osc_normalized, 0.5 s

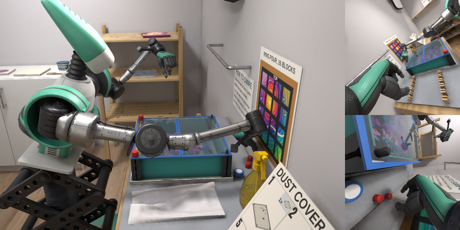R 737 -89 76, 50 29 -82, -49 87 1, 18, tips 15 24 124, 15 69 125, 6 43 74, -10 40 66, -21 39 60. L 443 389 243, 19 -43 -88, -37 80 -47, 17, tips 15 -25 125, 15 -69 125, 7 -43 74, -10 -41 66, -21 -39 59. Base. Camera 414 -1032 613, 3 92 -39, 100 -4 -2

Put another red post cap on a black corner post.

[0.019, 0.010, -0.035, 0.000, 0.000, 0.000, 0.64, 0.000, 0.000, 0.000, 0.000, 0.000, 0.000, 0.000, 0.000, 0.000, 0.000, 0.000, 0.000, 0.000, 0.000, 0.000, 0.000, 0.000, 0.000, 0.000, 0.000, 0.000, 0.65, 0.000, 0.000, 0.000, 0.000, 0.000, 0.000, 0.000, 0.000, 0.000, 0.000, 0.000, 0.000, 0.000, 0.000, 0.000, 0.000, 0.000, 0.000]
